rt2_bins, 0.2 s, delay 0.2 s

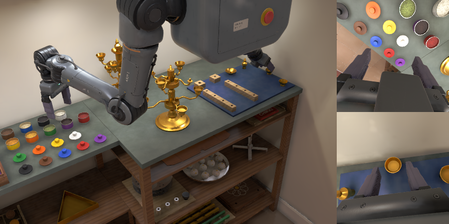R 364 -629 61, 2 -70 -71, -100 -4 1, 56. L 460 400 170, 0 0 -100, 57 -82 0, 94. Base. Camera -722 682 898, 70 -45 -56, -56 -82 -3

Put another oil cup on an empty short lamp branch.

0 129 118 116 127 127 128 103 128 128 128 128 128 128 0 128 128 128
